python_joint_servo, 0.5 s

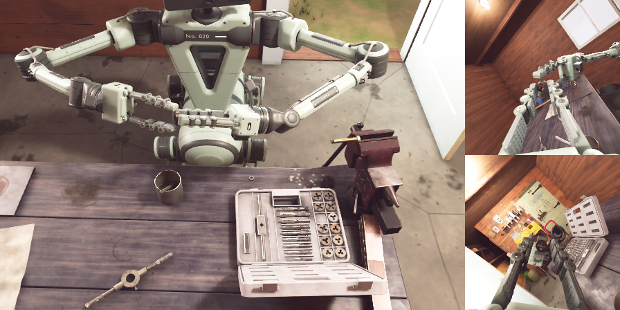R joints 86 58 -69 107 -29 22 7, 600 -46 287, 38 92 9, 47 -11 -88, 36. L joints 106 51 -103 102 44 31 -145, 594 -7 279, 22 -94 25, -86 -31 -40, 23. Torso joints 228. Camera 1199 111 903, -63 -1 -78, -3 100 0
right.servo_j([1.507, 1.014, -1.205, 1.864, -0.502, 0.385, 0.130])
right.gripper.move(0.036)
left.servo_j([1.850, 0.882, -1.793, 1.785, 0.765, 0.543, -2.537])
left.gripper.move(0.023)
torso.move(0.228)

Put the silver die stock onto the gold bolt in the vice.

right.servo_j([1.734, 1.013, -1.427, 1.751, -0.680, 0.524, 0.337])
left.gripper.move(0.000)
